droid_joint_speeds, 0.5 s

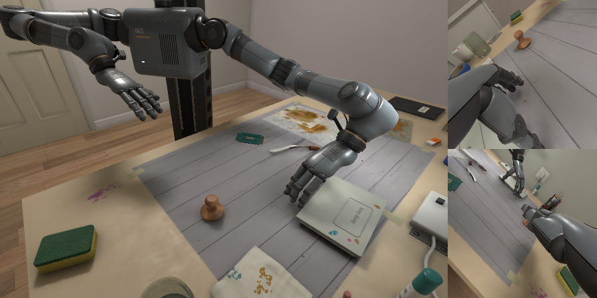R joints 83 55 -80 129 68 -41 31, 448 95 899, 5 12 -99, 33 94 13, 28, tips 58 103 74, 33 142 96, 6 153 101, -22 144 97. L joints 8 65 15 68 96 -87 -62, 471 596 780, -3 -10 -99, -74 67 -4, 96, tips 17 13 122, 29 -106 123, 6 -107 125, -18 -107 121. Torso joints 526. Camera 937 512 1187, -79 -24 -57, -29 96 0

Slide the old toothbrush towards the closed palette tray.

[0.00, 0.00, 0.00, 0.00, 0.00, 0.00, 0.00, 0.70, 0.000, 0.000, 0.000, 0.000, 0.000, 0.000, 0.000, 0.000, 0.000, 0.000, 0.000, 0.000, -0.41, -0.01, 0.25, 0.46, 0.02, 0.14, 0.30, 0.14, 0.000, -0.031, 0.005, -0.002, 0.016, 0.004, 0.000, 0.017, 0.000, 0.002, 0.018, 0.000, 0.000]
